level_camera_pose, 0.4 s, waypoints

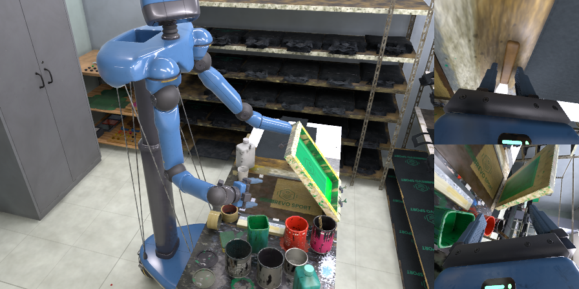R 143 982 1177, 74 39 55, 21 -91 36, 94. L 452 1237 1741, 16 99 -4, 27 0 96, 39. Base. Camera 1255, -1 53 85, 100 2 0
R536746544574539555521409536094 L613809685516599496527500596039 B500500500

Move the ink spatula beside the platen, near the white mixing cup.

L613809685515599496527500596000
